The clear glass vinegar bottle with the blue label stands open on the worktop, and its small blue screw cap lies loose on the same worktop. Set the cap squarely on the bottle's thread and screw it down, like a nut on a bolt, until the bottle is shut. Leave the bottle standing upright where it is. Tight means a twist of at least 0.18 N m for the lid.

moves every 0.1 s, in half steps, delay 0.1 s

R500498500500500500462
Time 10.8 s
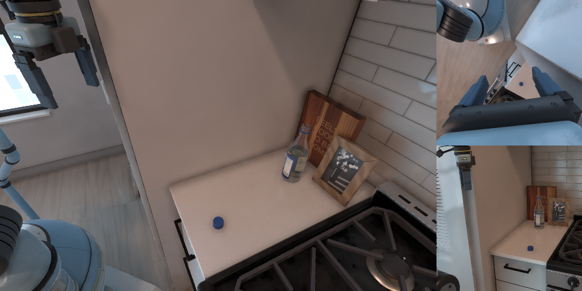C539 R431555352500600500534500594094e334508300

R509506491
R525522481500502500500
R546538469500504500500
R563552461500506500500
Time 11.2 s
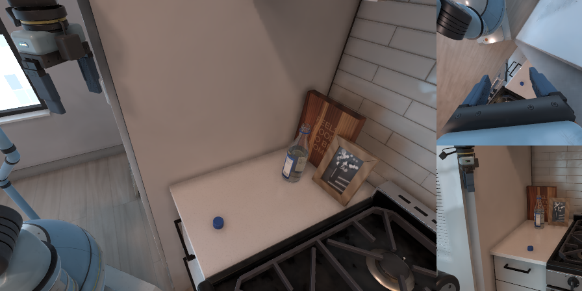C539 R436560348500600500535500594074e336507301

R575560463500506500500
R581562470500506500500
R587562475500506500500
R589562480499508497500
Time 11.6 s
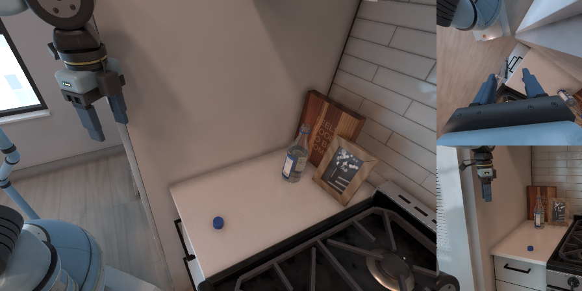C539 R454574341499600500540500592056e349504306

R589562485499506497500
R589560489500506500500
R591562495500506500500
R590562497499506497500
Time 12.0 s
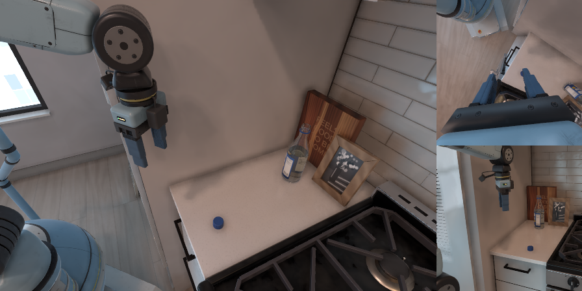C539 R473588339499600500544500590056e369502312

R586564497499506497500
R581570497500508500500
R575576496501508498500
R568584497501506498500
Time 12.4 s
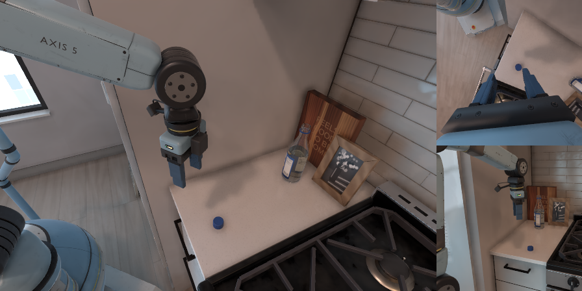C539 R491603338499600500549500587056e390504316

R558590499501506498500
R551596500500506500500
R536594499500506500500
R525590499501506498500
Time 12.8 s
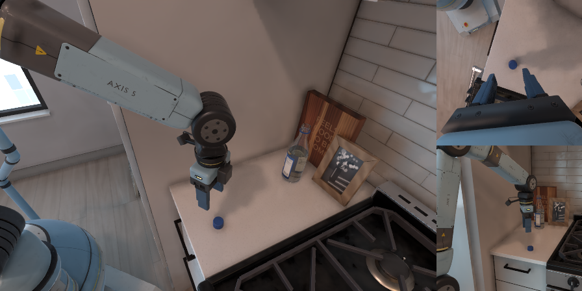C539 R502624338499600500553501585056e408509320

R513576500499506497500e547518518
R506564501498506499500e538516518
R502546501500506500500
R501532498
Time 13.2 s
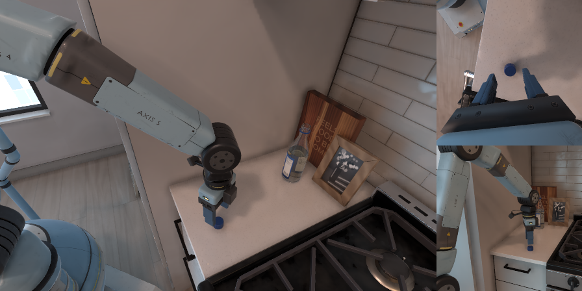C539 R504639337499600500556501583056e417512323

R499516502501502498500
hold
hold
R498496499
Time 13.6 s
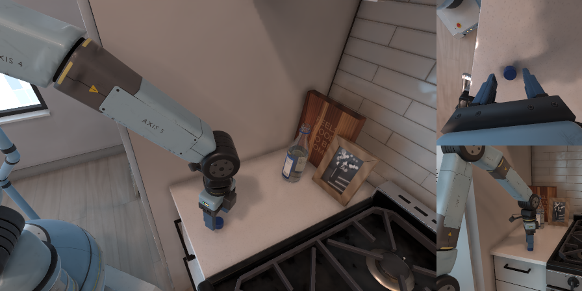C539 R504641337500600500557500582056e418513323

hold
hold
hold
R500496500
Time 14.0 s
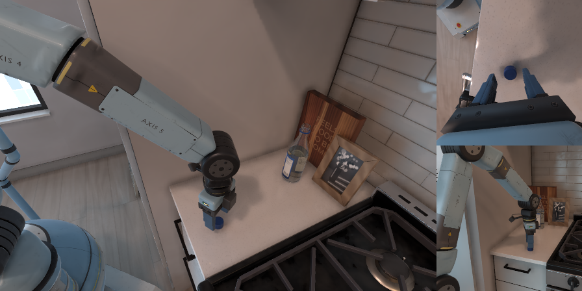C539 R504641337500600500557500582056e418513323

hold
R497496501
R497496501
hold
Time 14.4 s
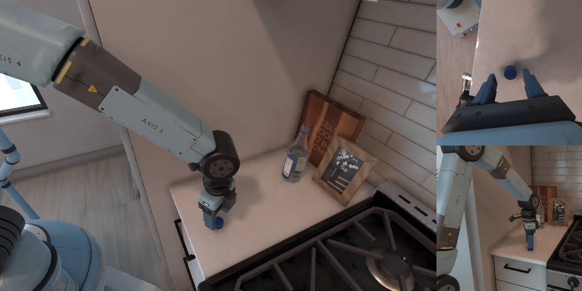C539 R504641337500600500557500582056e418513323

R500502500500500500487
R502516501
R502528501
R503530499
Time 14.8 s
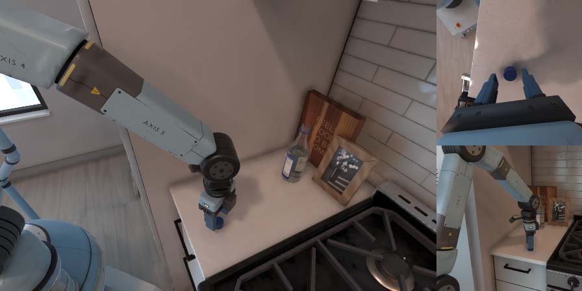C539 R505644337500600500557500582043e420514323

R501524498
R500514500
hold
hold
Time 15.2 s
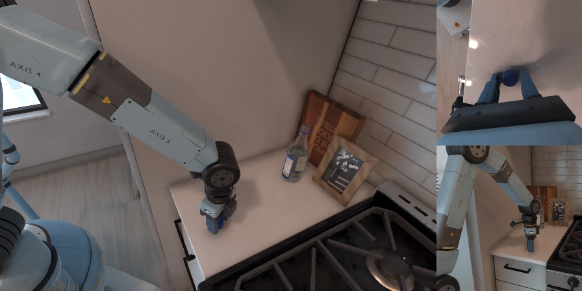C539 R505648337500600500557500582043e423515324

R500496500500500500460
R500496500500500500460
R500496500500500500460
R497498501500500500462
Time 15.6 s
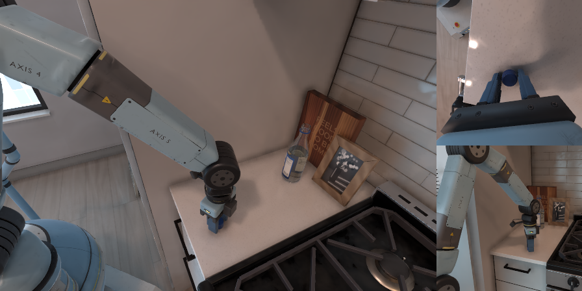C539 R505648337500600500557500582031e423515324

hold
hold
R500498500
hold
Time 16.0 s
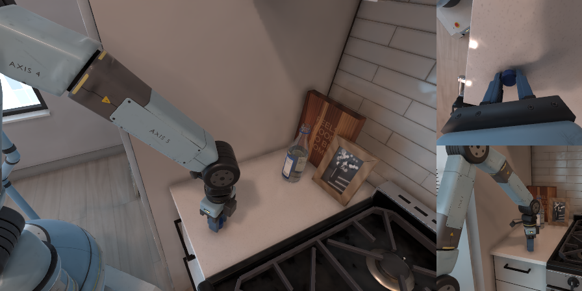C539 R505648337500600500557500582031e423515324

hold
hold
hold
R501474503
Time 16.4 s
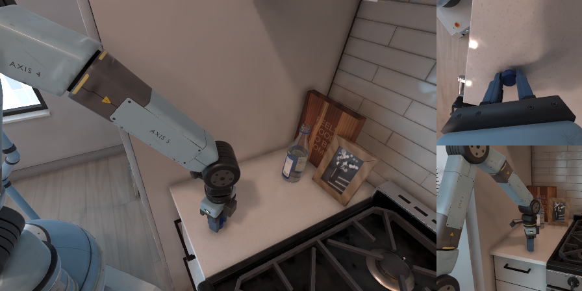C539 R505648337500600500557500582031e423515324

R506450505500496500500
R516428512500472500500
R528420520500444500500
R539420530500420500500
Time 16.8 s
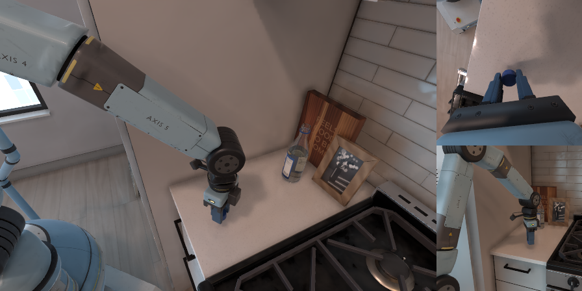C539 R508635340500600500539500592031e418513322

R550430539500406500500
R557438543500398500500
R559438544500396500500
R561440545500396500500
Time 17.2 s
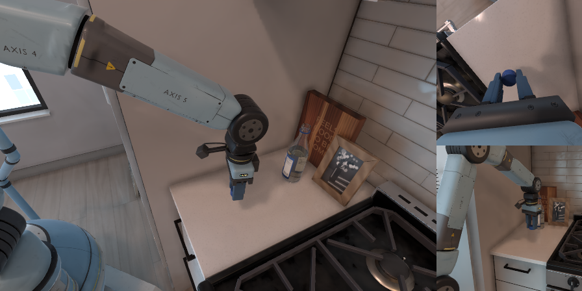C539 R520621348499600500468500595031e423515320

R560442546501396498500
R560440546501396498500
R559440544500396500500
R560442546500396500500
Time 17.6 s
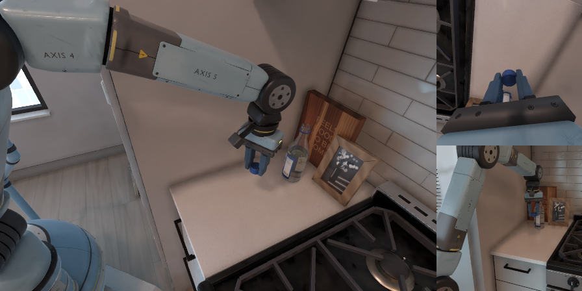C539 R533608358499600500411500545031e433520319

R560442546501396498500
R560440546501396498500
R561442545500396500500
R564448548500398500500
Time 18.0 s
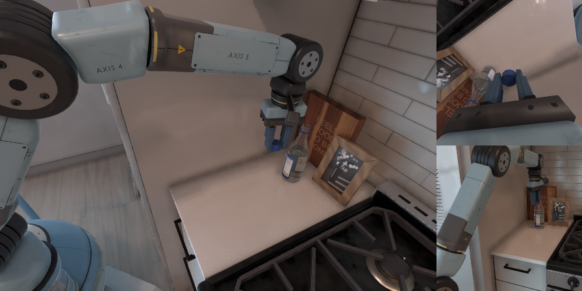C539 R546596368500600500405500470031e447529320

R566456552500398500500
R566470552501396498500
R564484551501394498500
R557492543500396500500
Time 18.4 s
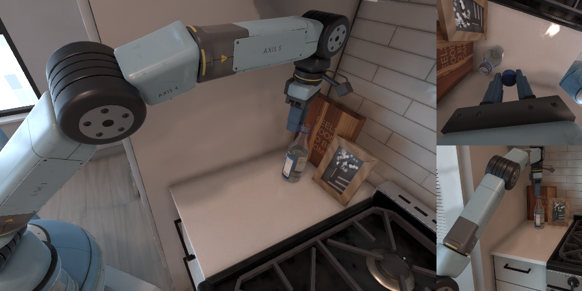C539 R560589378500600500452500412031e463546327

R546498538500400500500
R533500529501416498500
R521500521499436497500
R508498511498464499500
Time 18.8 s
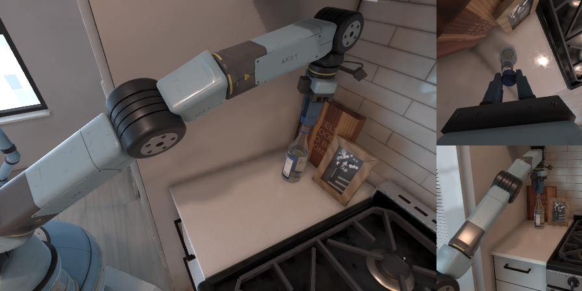C539 R568589384500600500512500401031e472561338

hold
R498496499500498500500
hold
hold
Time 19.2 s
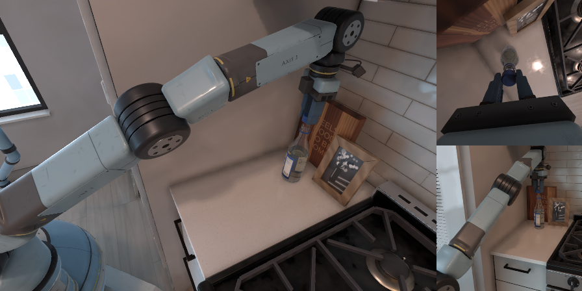C539 R569589384500600500518500402031e472562339

R500504500
R500510500
R500512500
R500506500
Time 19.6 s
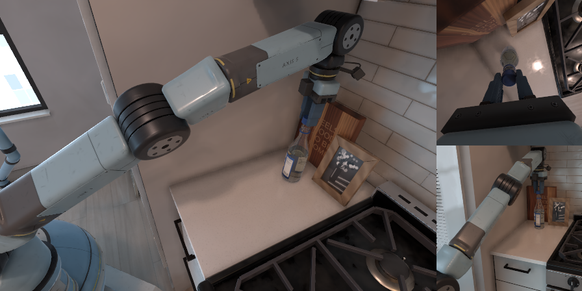C539 R569591384500600500517500402031e472562338

R500502500
hold
hold
R499498502
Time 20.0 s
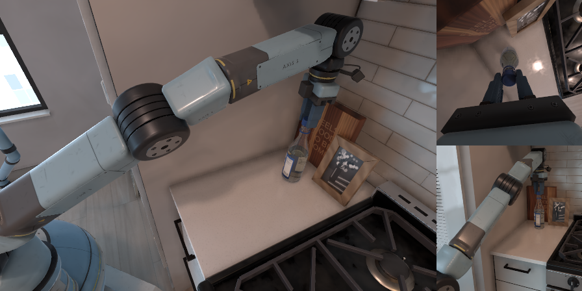C539 R569592384500600500517500402031e472562338

R499502502
R497504501
R498504499
R498504499
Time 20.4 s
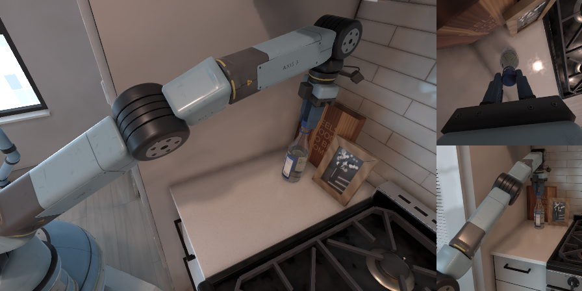C539 R569593384500600500517500402031e472561337

R499508502
R497506501
R497508501
R498506499
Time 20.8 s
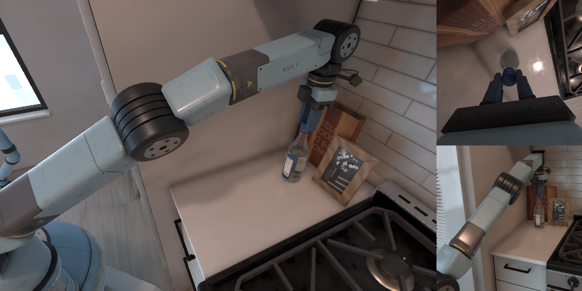C539 R569596384500600500517500402031e472560336

R500508500
R500508500
R500512500
R500498500
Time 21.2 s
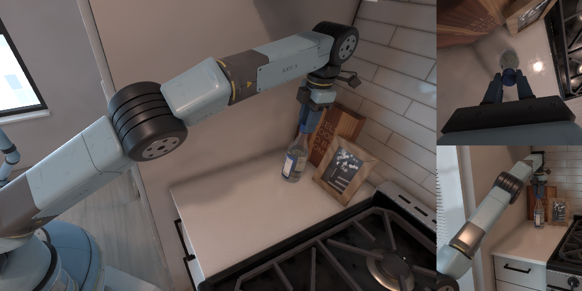C539 R569596384500600500517500402031e472560335

hold
hold
hold
hold
